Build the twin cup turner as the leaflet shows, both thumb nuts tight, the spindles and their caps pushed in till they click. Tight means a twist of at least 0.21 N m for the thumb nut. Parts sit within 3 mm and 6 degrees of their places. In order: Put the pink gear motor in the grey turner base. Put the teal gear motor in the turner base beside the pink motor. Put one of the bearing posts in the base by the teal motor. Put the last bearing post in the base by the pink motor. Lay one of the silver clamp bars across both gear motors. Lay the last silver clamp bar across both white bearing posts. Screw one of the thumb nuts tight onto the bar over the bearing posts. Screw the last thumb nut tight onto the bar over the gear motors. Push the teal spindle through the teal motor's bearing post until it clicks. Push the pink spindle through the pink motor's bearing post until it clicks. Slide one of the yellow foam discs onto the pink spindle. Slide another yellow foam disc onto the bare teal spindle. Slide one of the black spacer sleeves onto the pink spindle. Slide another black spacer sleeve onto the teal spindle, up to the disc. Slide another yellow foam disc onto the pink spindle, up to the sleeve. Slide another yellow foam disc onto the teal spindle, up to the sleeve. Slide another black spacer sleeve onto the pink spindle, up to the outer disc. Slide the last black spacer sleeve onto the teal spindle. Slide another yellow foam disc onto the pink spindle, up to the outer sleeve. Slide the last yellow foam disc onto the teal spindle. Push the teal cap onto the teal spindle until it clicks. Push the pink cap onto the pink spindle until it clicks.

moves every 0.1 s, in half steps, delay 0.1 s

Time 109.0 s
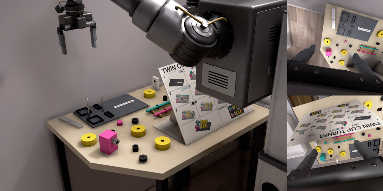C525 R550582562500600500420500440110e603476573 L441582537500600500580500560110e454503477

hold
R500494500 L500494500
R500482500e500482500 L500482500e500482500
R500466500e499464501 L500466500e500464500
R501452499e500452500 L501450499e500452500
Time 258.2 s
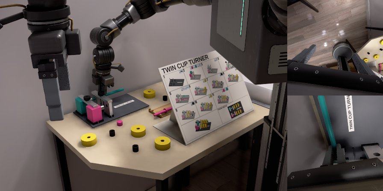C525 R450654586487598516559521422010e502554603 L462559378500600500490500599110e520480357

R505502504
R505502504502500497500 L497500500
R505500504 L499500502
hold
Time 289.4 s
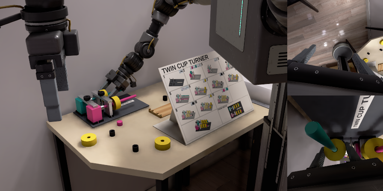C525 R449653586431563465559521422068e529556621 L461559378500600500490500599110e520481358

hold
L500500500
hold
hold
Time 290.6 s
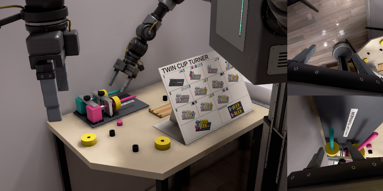C525 R472647597458586473581522445068e543541629 L462559378500600500490500599110e520481358

R630514577560458458500
R631514582565460459500
R630514584567462463500
R627514584569464467500
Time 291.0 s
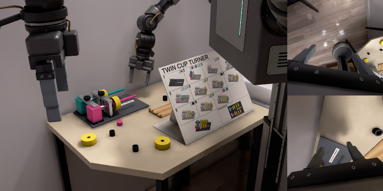C525 R498649613486599506596515478068e547538631 L461559378500600500490500599110e520481358

R625514583571466471500
R623518583573468478500
R612520578571470484500
R588524559556476490500
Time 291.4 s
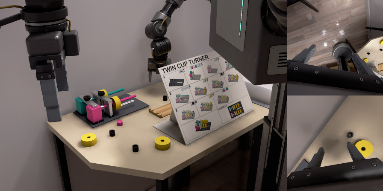C525 R522653629494587550600504505068e546542630 L462559378500600500490500599110e520481358

R560526537538484494500
R531518519520492498500
hold
R502500501503500500500
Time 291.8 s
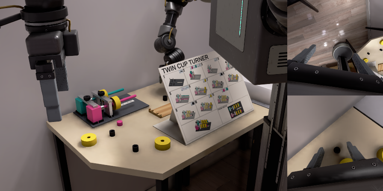C525 R530656634492577563599500513068e541547628 L461559378500600500490500599110e520481358

hold
hold
hold
R502512501500500500476
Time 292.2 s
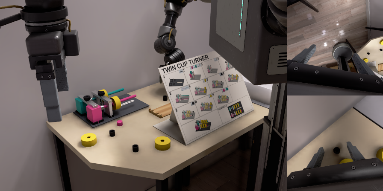C525 R530656634492577564599500512068e540548627 L461559378500600500490500599110e520481358

R502522501
R502530501e497520495
R502530501
R502526501
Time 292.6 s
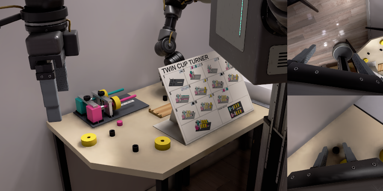C525 R530661635492576564599500512044e539551626 L461559378500600500490500599110e520481358

R498520499
R500512500
hold
R501500498
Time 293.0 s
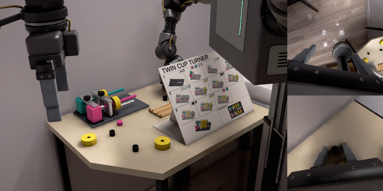C525 R530664635492576564599500512044e538553626 L461559378500600500490500599110e520481358

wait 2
R500500500500500500460
R500500500500500500460
R500500500500500500460
R500500500500500500460
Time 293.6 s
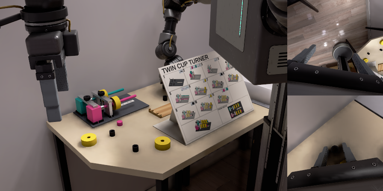C525 R530664634492577564599500512027e538553626 L461559378500600500490500599110e520481358

hold
hold
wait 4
R498484496497502500500
R493470492490504500500
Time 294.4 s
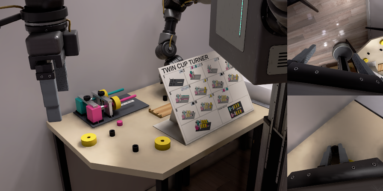C525 R530664634492577564599500512020e539553626 L461559378500600500490500599110e520481358

R480464477472512503500
R466470458454518507500
R454478441440524512500
R447486431435528515500
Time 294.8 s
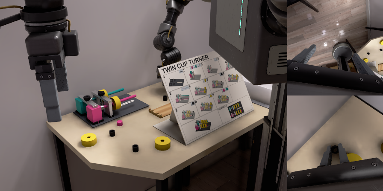C525 R525658629495589546600505503019e548542630 L461559378500600500490500599110e520481358

R445490424433532521500
R445490421432534525500
R445490424435534531500
R446490427438534533500
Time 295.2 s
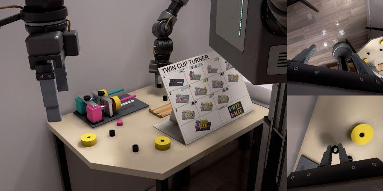C525 R515656614486599505596514476019e556536632 L461559378500600500490500599110e520481358

R446490427440536537500
R444488428444538540500
R445488431447538542500
R444488436450538542500
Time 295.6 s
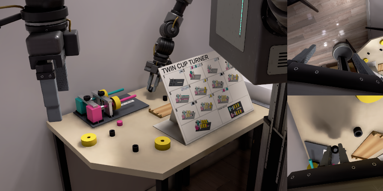C525 R503654599459588474581522446019e556538632 L462559378500600500490500599110e520481358

R447492441456536539500
R453498450466530534500
R467504467478518521500
R480506480490508510500
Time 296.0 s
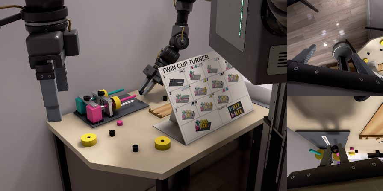C525 R493652588433565464561521424019e548549629 L461559378500600500490500599110e520481358

R492504491
hold
Re507504501
hold
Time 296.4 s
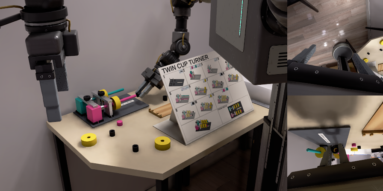C525 R491653586431563464559521422019e548550629 L461559378500600500490500599110e520481358

hold
R498500499
R497500498
R492500494
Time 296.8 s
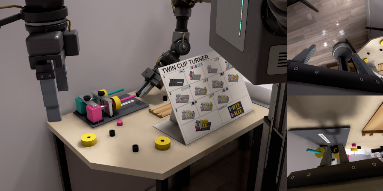C525 R491653586431563464559521422019e548551629 L461559378500600500490500599110e520481358

R489500491500502500500
R487500490
R481500485
R469500475
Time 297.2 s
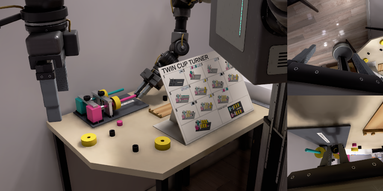C525 R489653585431563465559521422019e547551629 L461559378500600500490500599110e520481358

R454500464
R442500454
R436500452
R436500452
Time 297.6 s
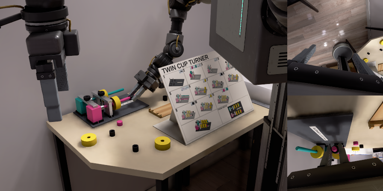C525 R480653577431563465559521422019e542555626 L462559378500600500490500599110e520481358

R447500461
R464500472501500498500
R480500484
R491500493
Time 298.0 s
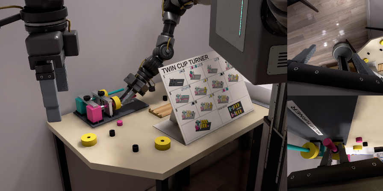C525 R470653570431563465559521422019e537557624 L461559378500600500490500599110e520481358

hold
hold
hold
R500500500500500500512
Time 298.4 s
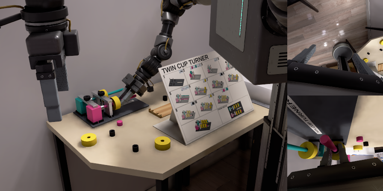C525 R469653570431563465559521422019e537557624 L462559378500600500490500599110e520481358

hold
hold
hold
hold
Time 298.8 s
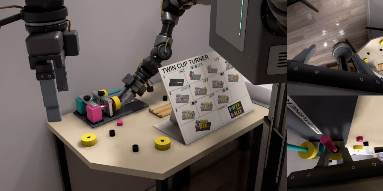C525 R469653570431563465559521422031e536557624 L461559378500600500490500599110e520481358

hold
hold
R509484502
R519468505502500497500
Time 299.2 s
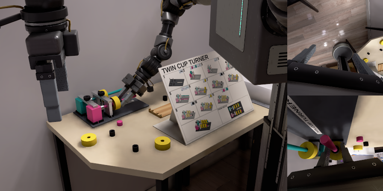C525 R469653570431563465559521422031e537557624 L461559378500600500490500599110e520481358

R538460517514500483500
R555464528526500470500
R572478538536502457500
R581494546542502446500
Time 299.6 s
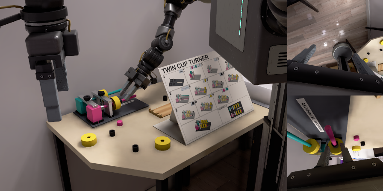C525 R478646574441576473562521424031e544545629 L461559378500600500490500599110e520481358

R585506551544504441500
R586510555544506438500e446492485
R589514555542508436500
R588514556543510435500
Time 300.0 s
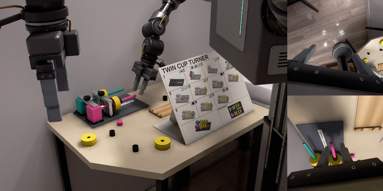C525 R495647583475597500567517428031e537543627 L462559378500600500490500599110e520481358

R589518555542512434500
R586518552540514432500e390534436
R587522548540516432500e386530426
R581522543538516436500e392532418
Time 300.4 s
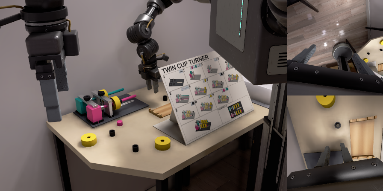C525 R513651594520595526566506425031e516548616 L461559378500600500490500599110e520481358

R563522534529514449500e422536431
R541524522520510465500e452540447
R524518511512506481500
hold
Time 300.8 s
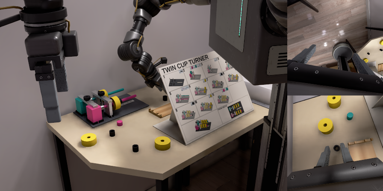C525 R524656600550577538561500421031e505555605 L461559378500600500490500599110e520480358

hold
hold
hold
R499512502500500500512
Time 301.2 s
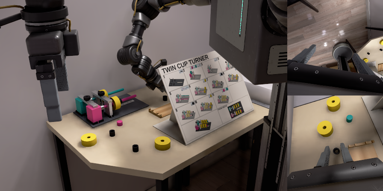C525 R525656600551577539560500420031e505555605 L461559378500600500490500599110e520481358

R499522502
R500530500
R500530500
R500526500
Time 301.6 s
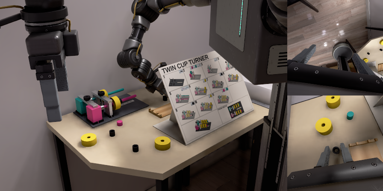C525 R525661600551576539560500420031e504559603 L461559378500600500490500599110e520481358

R500520500
R500512500
hold
R500500500
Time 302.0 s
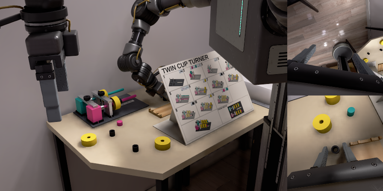C525 R525664600551576539560500420043e504561602 L461559378500600500490500599110e520481358

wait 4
R500500500500500500460
R500500500500500500460
R501500498500500500460
R501500498500500500472
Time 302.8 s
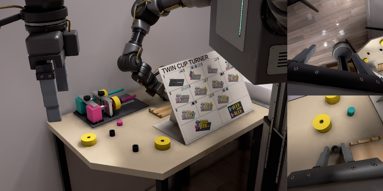C525 R525664600551577539560500420022e504561602 L461559378500600500490500599110e520481358

hold
hold
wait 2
R496486502498498503500
R489472504495496509500
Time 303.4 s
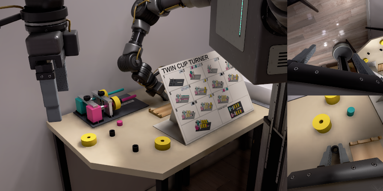C525 R524664600551577539561500421021e504560602 L461559378500600500490500599110e520481358

R468468508486492527500
R449478511474488546500
R433486514466484560500
R426492516461484566500
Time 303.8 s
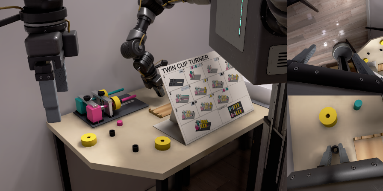C525 R515659602525592529566505425021e518549617 L461559378500600500490500599110e520481358

R421492517459486569500
R418490517459488569500
R415484515457490571500
R415482515454492571500
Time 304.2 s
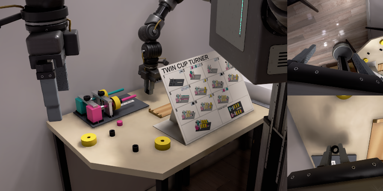C525 R499657605479598502567515427020e545541630 L462559378500600500490500599110e520481358

R415480517453494570500
R415478517454494568500
R423480511457496561500
R435488502462496549500
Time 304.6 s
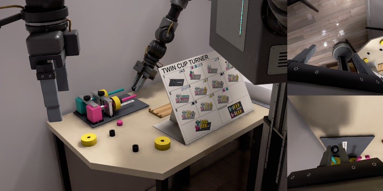C525 R483653608440576473561521424020e549543630 L462559378500600500490500599110e520481358

R455498493475498531500
R473504489489498514500
R489504491
hold
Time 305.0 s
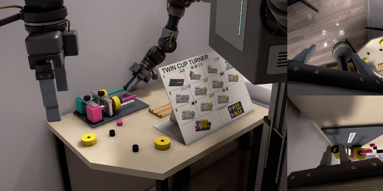C525 R476653606431563464559521422020e544549628 L461559378500600500490500599110e520481358

hold
hold
hold
R495500496
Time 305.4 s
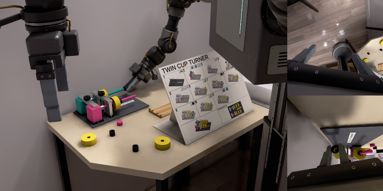C525 R476653606431563464559521422020e544550628 L461559378500600500490500599110e520481358

R492500491
R489498489
R484498488
R473500479
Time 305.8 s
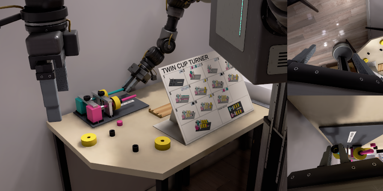C525 R474653605431563465559521422020e543550628 L461559378500600500490500599110e520481358

R461500469
R447500461
R439500455
R436500452
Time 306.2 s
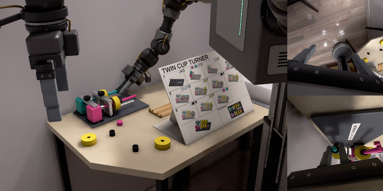C525 R464653597431563464559521422020e538552626 L462559378500600500490500599110e520481358

R441500456
R455498467
R470500477
R486500489
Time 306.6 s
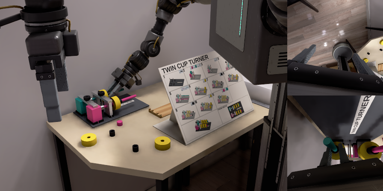C525 R455653590431563464559521422020e532554623 L461559378500600500490500599110e520481358

hold
hold
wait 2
R498500499500500500511
hold
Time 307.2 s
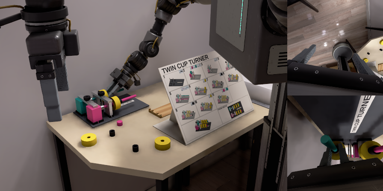C525 R454653590431563465559521422020e532554623 L461559378500600500490500599110e520481358

hold
hold
hold
hold
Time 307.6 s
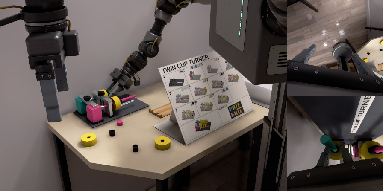C525 R454653590431563465559521422031e532554623 L461559378500600500490500599110e520481358

R510482500501500498540
R523466506504502495540
R555466520516506482534
R587478535530508465500
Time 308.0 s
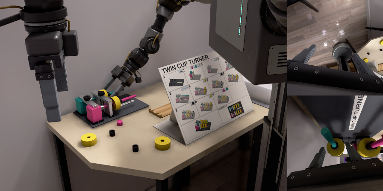C525 R459649591434568469559521422074e537548626 L461559378500600500490500599110e520481358

R615492544538512448500
R630506551541514438500
R636514553543516432500
R638514555543518429500
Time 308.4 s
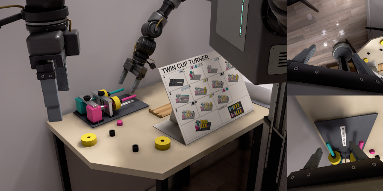C525 R484649601464593496560519422080e545540630 L462559378500600500490500599110e520481358

R633512551537520430500
R634512549534522428500e429514477
R637510549531526425500e419522470
R634506546531528425500e413528462
